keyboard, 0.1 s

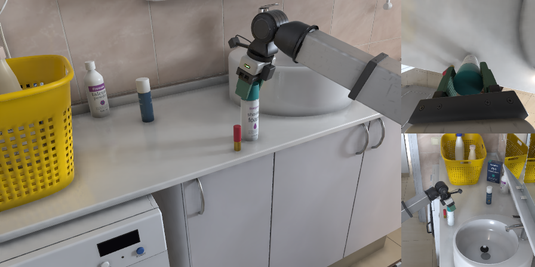R 115 290 841, -25 94 23, 67 0 74, 47. Camera 441, -3 45 89, 100 6 0

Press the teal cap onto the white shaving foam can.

> r4 x11
